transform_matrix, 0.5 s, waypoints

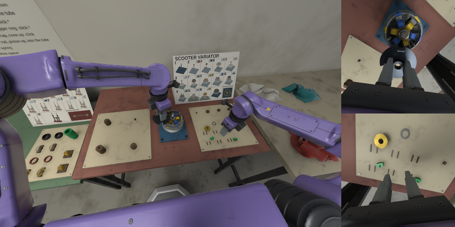R 369 -333 75, -1 0 -100, 40 -92 0, 33. L 449 -18 169, 0 0 -100, -92 -40 0, 25. Base. Head -9 53. Camera 124 -12 605, 60 -9 -80, -15 -99 0
right matrix: 0.916 0.401 -0.005 0.369 0.401 -0.916 0.001 -0.333 -0.004 -0.003 -1.000 0.075; gripper: 0.033
left matrix: 0.396 -0.918 -0.004 0.449 -0.918 -0.396 0.003 -0.018 -0.005 0.002 -1.000 0.169; gripper: 0.025
base: 0.000 0.000 0.000
head: -0.150 0.919

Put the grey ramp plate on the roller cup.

right matrix: 0.916 0.401 -0.005 0.369 0.401 -0.916 0.002 -0.332 -0.004 -0.004 -1.000 0.075
left matrix: 0.361 -0.933 0.005 0.470 -0.933 -0.361 0.003 -0.076 -0.001 -0.006 -1.000 0.174; gripper: 0.000
